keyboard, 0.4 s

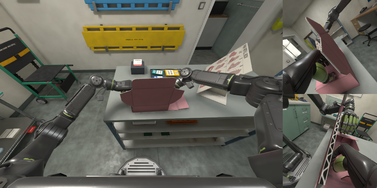R 134 491 344, -8 92 -38, -100 -7 4, 0, tips 0 45 121, 21 40 121, 5 55 126, -10 43 56, -22 42 51. L -36 435 363, 49 87 4, -87 49 -9, 31, tips 15 -24 124, 21 -70 126, 4 -71 125, -13 -71 122, -28 -73 109. Base. Head 0 49. Camera 1386, 0 75 66, 100 0 0

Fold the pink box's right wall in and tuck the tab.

L> a1 f2 k1 j14 z33 thumb 1 14 -2 index 0 -12 0 middle 0 -9 0 ring 0 -9 0 little 0 -10 0
